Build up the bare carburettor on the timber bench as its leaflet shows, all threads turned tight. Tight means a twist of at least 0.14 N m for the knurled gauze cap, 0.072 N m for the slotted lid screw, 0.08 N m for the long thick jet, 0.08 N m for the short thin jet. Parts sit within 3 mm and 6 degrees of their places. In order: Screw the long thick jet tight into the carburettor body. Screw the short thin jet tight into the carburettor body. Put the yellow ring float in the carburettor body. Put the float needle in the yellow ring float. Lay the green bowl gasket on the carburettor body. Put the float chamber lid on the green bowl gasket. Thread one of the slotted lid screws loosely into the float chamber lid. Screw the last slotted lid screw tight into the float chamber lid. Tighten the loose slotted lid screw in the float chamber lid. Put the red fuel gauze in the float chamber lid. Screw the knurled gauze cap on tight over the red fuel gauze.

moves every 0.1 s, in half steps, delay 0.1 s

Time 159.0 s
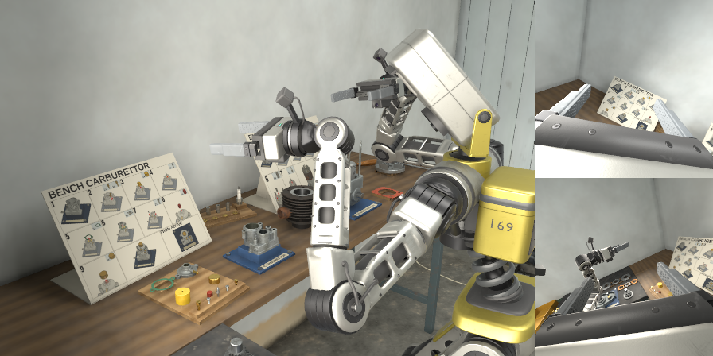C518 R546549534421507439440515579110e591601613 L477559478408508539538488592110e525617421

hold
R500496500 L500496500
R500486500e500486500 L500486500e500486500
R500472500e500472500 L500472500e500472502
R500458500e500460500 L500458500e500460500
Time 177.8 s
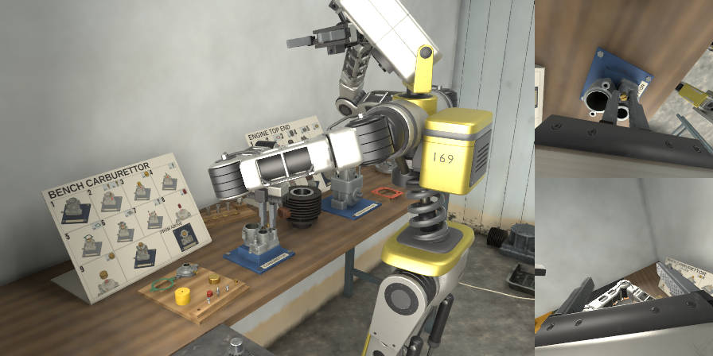C518 R519517554421507439441515579110e564570633 L496645561501600500593499463018e478585492

L500500500500384500500
L500500500500386500500
L500500502500386500500
L500500500498386500500
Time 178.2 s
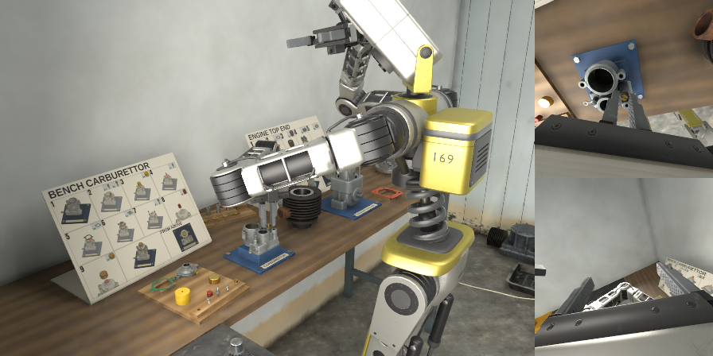C518 R519517554421507439441515579110e564570633 L496645562500600500583500556018e479589491

L500500500500386500500
L500500500500386500500
L500500500500386500500e506514500
L500500500498386500500
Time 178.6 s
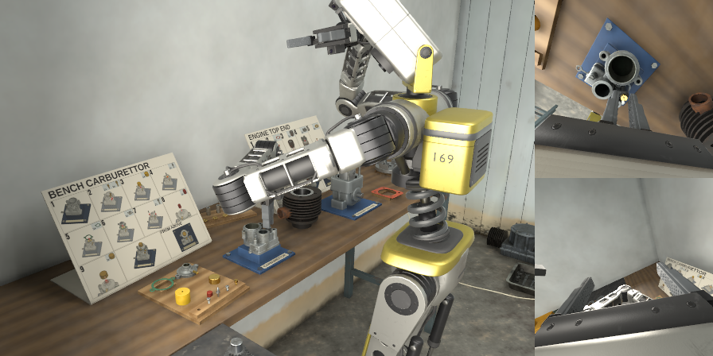C518 R519517554421507439441515579110e564570633 L496645561500600500521500598018e480593491

L502500500498386500500
L500500500500386500500
L500500500500392500500
L500500500500432500500
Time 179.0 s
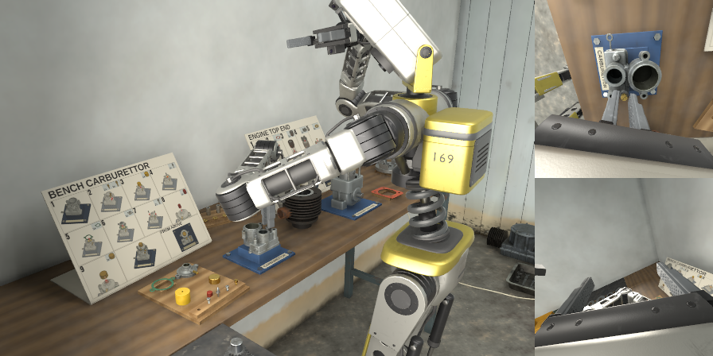C518 R519517554421507439441515579110e564570633 L496645562501600500439500580018e482596491

hold
hold
hold
L500500500500548500483
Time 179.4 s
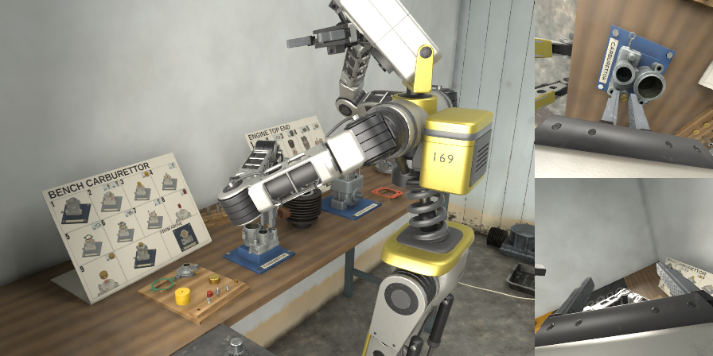C518 R519517554421507439441515579110e564570633 L496645562500600500419500558018e483598491

L500500500500596500500
L500500500500614500500
L500500500500614500500e488474501
L500500498500614500500
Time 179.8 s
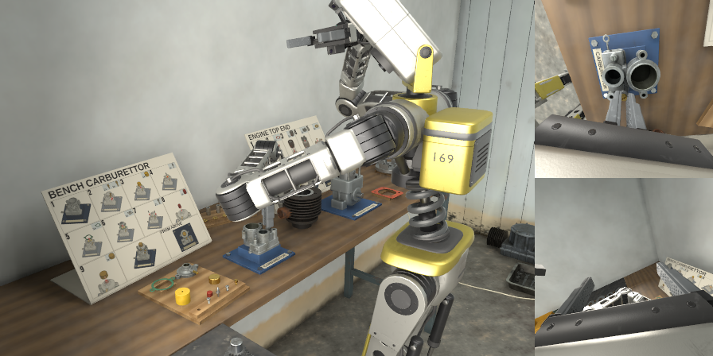C518 R519517554421507439441515579110e564570633 L496645562500600500473500596010e481594491

L500500498500614500500
L500500498500614500500
L500500498500614500500
L500500498500616500500
